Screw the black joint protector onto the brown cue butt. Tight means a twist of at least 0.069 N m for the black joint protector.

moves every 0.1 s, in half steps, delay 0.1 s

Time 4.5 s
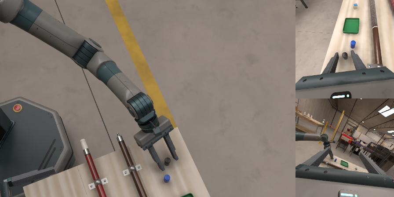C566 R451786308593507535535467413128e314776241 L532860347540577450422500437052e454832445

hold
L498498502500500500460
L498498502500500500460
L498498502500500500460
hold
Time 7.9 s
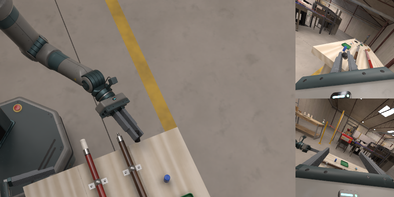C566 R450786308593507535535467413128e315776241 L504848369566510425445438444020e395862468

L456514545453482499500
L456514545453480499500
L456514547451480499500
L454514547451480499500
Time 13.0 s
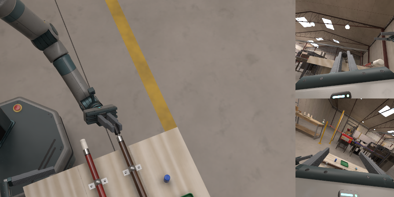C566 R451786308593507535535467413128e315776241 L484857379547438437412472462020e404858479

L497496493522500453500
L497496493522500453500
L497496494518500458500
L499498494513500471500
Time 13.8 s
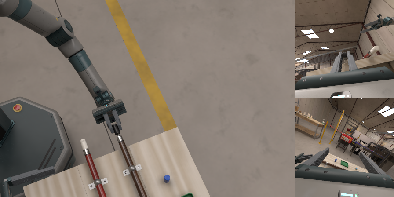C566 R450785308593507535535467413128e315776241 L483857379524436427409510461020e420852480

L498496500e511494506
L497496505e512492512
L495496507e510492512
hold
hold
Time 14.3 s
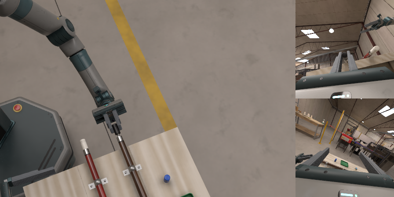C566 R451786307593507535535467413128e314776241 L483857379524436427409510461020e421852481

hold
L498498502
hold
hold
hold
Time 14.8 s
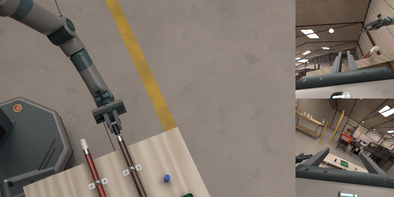C566 R451786308593507535535467413128e314776241 L483857379524436427409510461020e422851481

hold
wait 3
L498498502500500500520
hold
hold
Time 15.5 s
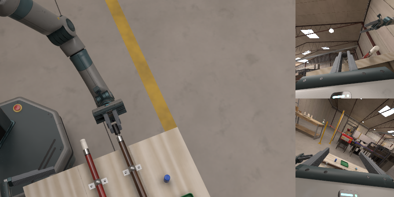C566 R451786308593507535535467413128e315776241 L483857379524436427409510461034e422851481

hold
hold
L500498502503500504500
L500498500508498511500e506488533
L502498498516498517500e511478557
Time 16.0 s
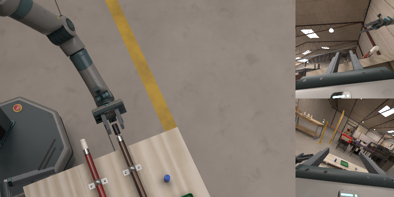C566 R451786308593507535535467413128e314776241 L483857379525437426409510461040e422851482

L504500497523498526500e514468575
L504502497526498532500e515462581
L504504497529500533500
L501506496529502535500e516458574
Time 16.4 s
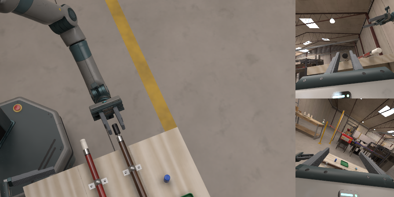C566 R451786308593507535535467413128e314776241 L484857378534450420408501460040e423847492

L501506496531502535500
L499506496531504535500
L498504498529504535500
L498504500529506535500
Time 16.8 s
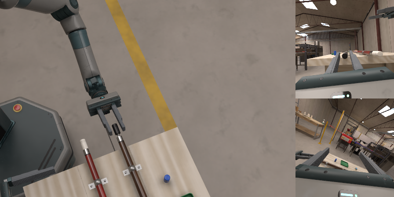C566 R451786308593507535535467413128e314776241 L484859377541472413409490460040e425841503

L498504500529508535500
L498504500526508530500
L496504501521508525500
L496502503516504517500
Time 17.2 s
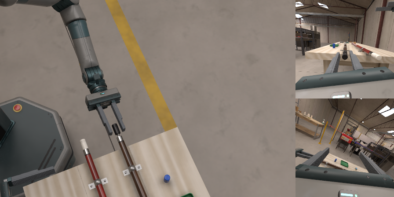C566 R451786308593507535535467413128e315776241 L484859376541493409410479461040e425836511

hold
hold
hold
hold
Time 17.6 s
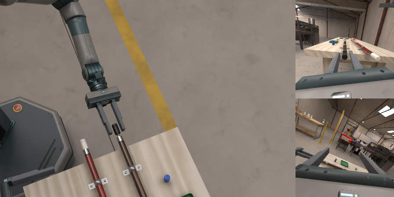C566 R451786308593507535535467413128e315776241 L484860377540500408411476461040e424835513

L498498500497500507489
L498498500483500538500
L498498500465500574500
L500498500454500602500
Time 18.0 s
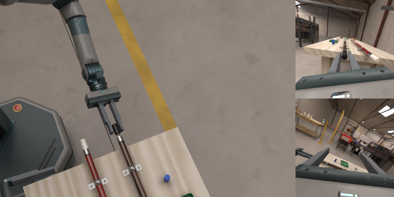C566 R451786308593507535535467413128e315776241 L484860376540500408414465462029e425835513

L500498502449500616500
L500498502447500620500
L498498502446500622500
L498498502446500622500
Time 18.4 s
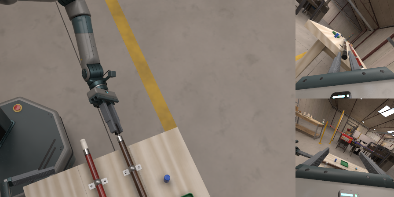C566 R451786308593507535535467413128e315776241 L484860376540500408454414480029e431830514

L498498500446500622500
L500498502448500622500
L500498502448500622500
L500498502448500622500
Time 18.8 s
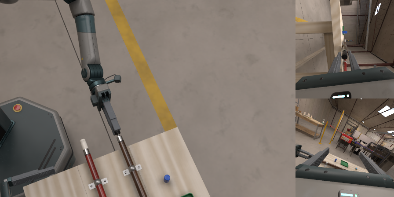C566 R451786308593507535535467413128e314776241 L484860376541500409519402509029e437826513

L498500500446500622500
L498498500446500622500
L498500500446500622500
L498498502448500622500
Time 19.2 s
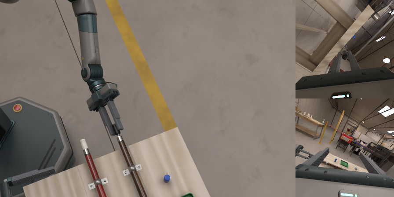C566 R451786308593507535535467413128e314776241 L484860376541500409575443534029e440823513

L498500502453500609486
L498498502482500542500
L498498502516500464500
L498498502543500402500
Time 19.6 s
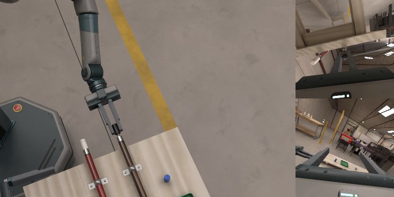C566 R451786308593507535535467413128e314776241 L484860376541501409591491540020e442821513

L498498502555500373500
L498498502560500365500
L498498500559500363500
L498498500559500363500
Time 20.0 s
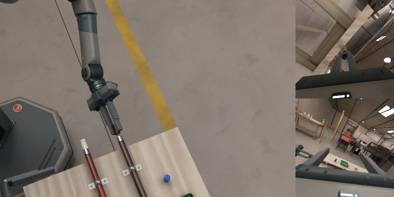C566 R451786308593507535535467413128e314776241 L484860376541500409562427527020e440823513

L498498500559500363500
L498498500561500360500
L498498502561500360500
L498498502561500360500e463528499
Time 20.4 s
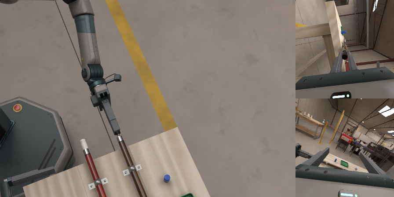C566 R451786308593507535535467413128e314776241 L484860376540500409492400497020e436827513

L498498502559500363500
L498498500559500363500
L498498500559500363500
L498498500561500362500
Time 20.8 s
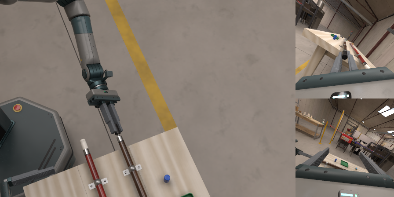C566 R451786308593507535535467413128e314776241 L484860376540500408426440468020e430831513

L498498500561500362500
L498498500561500362500
L498498502559500363500
L498498502558500365500
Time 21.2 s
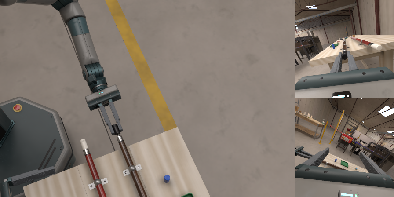C566 R451786308593507535535467413128e314776241 L484860376540500408410520461020e424836513

L498498502558500367500
L498498502559500369500e489510496
L498498500557500369500
L498498500559500369500e502500500
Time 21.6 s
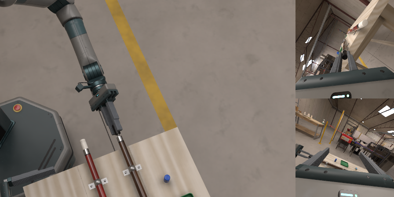C566 R451786308593507535535467413128e314776241 L484860376540500408451584479020e419839511

L498498500558500367500
L498498502558500367500e502498500
L498498502560500366500e502500498
L498498502559500369500
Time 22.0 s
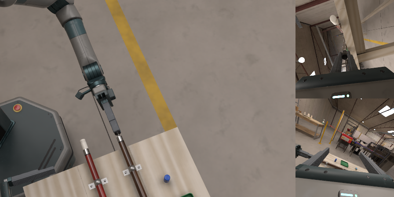C566 R451786308593507535535467413128e315776241 L484860376540500408521597510020e419839511

L498498502559500369500e497504496
L498498502549500391500
L498498502531500429500
hold
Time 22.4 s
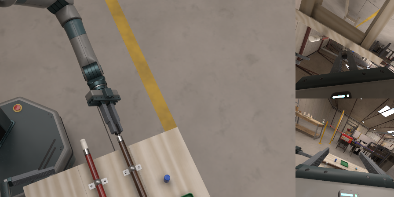C566 R451786308593507535535467413128e314776241 L484860376540500408576556533020e418840511

hold
hold
hold
L498498502483500542510
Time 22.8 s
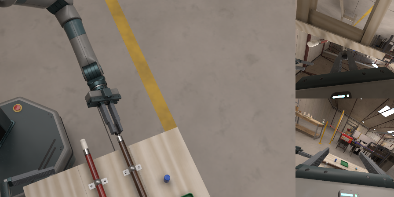C566 R451786308593507535535467413128e314776241 L484860376540500408580548535020e418840511

L498498502463500586509
L498498502449500619500
L498500500442500633500
L500498500440500635500
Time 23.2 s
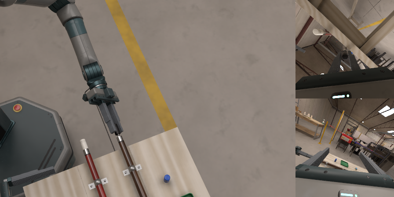C566 R450786308593507535535467413128e314776241 L484860376540501408551583523029e420838512

L500500502441500637500
L500498502441500637500
L498498502441500637500
L498498502441500637500
